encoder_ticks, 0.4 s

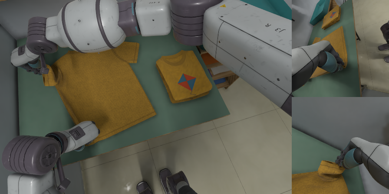R joints 81 4 -96 67 62 -35 4, 737 283 94, 18 1 -98, 40 91 8, 0, tips 18 54 153, 34 55 152, 6 66 155. L joints -2 26 -7 134 38 -89 -44, 381 197 70, 9 24 -97, -37 91 19, 0, tips 18 -50 153, 30 -61 154, 6 -59 153. Torso joints 554. Base. Camera 212 43 721, 34 -17 -93, -42 -91 2
2967,2096,956,2815,2756,1655,2098,0,18,54,153,34,55,152,6,66,155,2020,2349,1965,3574,2477,1035,1547,0,18,-50,153,30,-61,154,6,-59,153,554,0,0,2048

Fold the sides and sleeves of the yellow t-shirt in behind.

2961,2129,966,2840,2772,1675,2076,0,24,79,142,29,45,148,7,55,150,2022,2349,1959,3575,2467,1032,1549,0,24,-77,142,28,-43,147,7,-51,150,554,0,0,2048
